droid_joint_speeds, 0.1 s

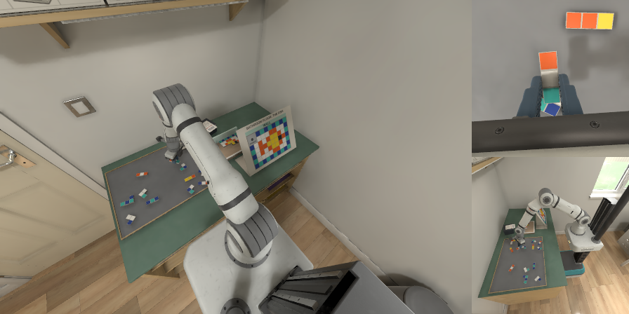R joints -3 55 92 21 23 -54, 683 63 67, 19 15 -97, 62 -78 0, 21. Torso joints 561. Base. Head -36 51. Camera -14 106 827, 51 -37 -78, -58 -81 0

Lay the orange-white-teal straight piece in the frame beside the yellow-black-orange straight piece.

[0.53, -0.01, 0.05, 0.24, 0.24, -1.36, 0.84, 0.000, 0.000, 0.000, 0.00, 0.00, 0.00]
